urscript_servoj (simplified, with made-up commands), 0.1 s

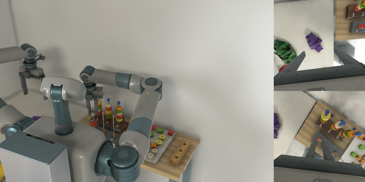R joints 102 -4 -88 91 -88 88 -105, 530 181 150, 17 6 -98, 35 -94 0, 26. L joints -8 117 16 112 117 -86 27, 446 495 229, 0 0 -100, 0 -100 0, 128. Torso joints 610. Base. Camera -693 -616 1090, 80 35 -49, 40 -91 1
right: servoj([1.7772, -0.0710, -1.5292, 1.5962, -1.5408, 1.5437, -1.8254])
right: rq_move(203)
left: servoj([-0.1381, 2.0361, 0.2743, 1.9583, 2.0397, -1.5007, 0.4691])
left: rq_move(0)
set_torso([0.610])
set_base([0.000, 0.000, 0.0000])

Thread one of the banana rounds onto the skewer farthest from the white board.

right: servoj([1.7267, -0.0715, -1.5729, 1.6167, -1.5936, 1.5039, -1.8055])
right: rq_move(207)
set_base([0.000, 0.000, 0.0004])
